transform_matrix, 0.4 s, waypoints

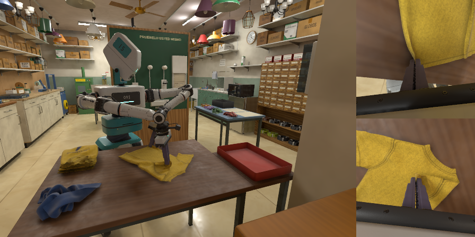R 592 12 847, 4 14 -99, 58 -81 -9, 3. L 276 102 818, -8 -35 -93, 18 -93 34, 2. Base. Camera 1298 -511 1306, -74 63 -24, 64 76 0
right matrix: 0.810 0.585 0.039 0.592 0.575 -0.807 0.136 0.012 0.111 -0.088 -0.990 0.847; gripper: 0.003
left matrix: 0.981 0.175 -0.078 0.276 0.137 -0.925 -0.354 0.102 -0.135 0.337 -0.932 0.818; gripper: 0.002
base: 0.000 0.000 0.000

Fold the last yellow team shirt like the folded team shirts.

right matrix: 0.796 0.604 0.033 0.588 0.595 -0.792 0.137 0.025 0.109 -0.089 -0.990 0.827; gripper: 0.018
left matrix: 0.981 0.175 -0.078 0.276 0.137 -0.925 -0.356 0.101 -0.135 0.338 -0.931 0.818; gripper: 0.000
